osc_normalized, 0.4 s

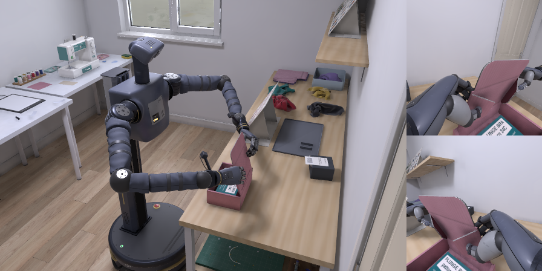R 583 -102 183, -9 79 -61, 88 34 32, 17, tips 15 29 124, 21 64 124, 4 57 126, -12 57 122, -28 59 109. L 566 75 181, 6 -79 -61, -93 17 -32, 12, tips 15 -32 123, 21 -62 123, 4 -56 125, -12 -57 122, -27 -59 109. Base. Camera 995 -1277 1085, -38 78 -50, 90 43 -1

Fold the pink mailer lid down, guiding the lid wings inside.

[-0.133, -0.007, -0.068, 0.036, -0.345, 0.005, 0.99, 0.000, 0.025, -0.005, 0.000, -0.030, -0.006, 0.004, -0.030, -0.010, 0.000, -0.017, 0.000, 0.000, -0.012, 0.000, -0.135, -0.019, -0.065, 0.032, -0.347, -0.001, 1.00, 0.002, -0.013, 0.005, 0.000, 0.014, 0.002, -0.001, 0.015, 0.001, 0.000, 0.016, 0.000, 0.000, 0.006, 0.000, 0.000, 0.000, 0.000]
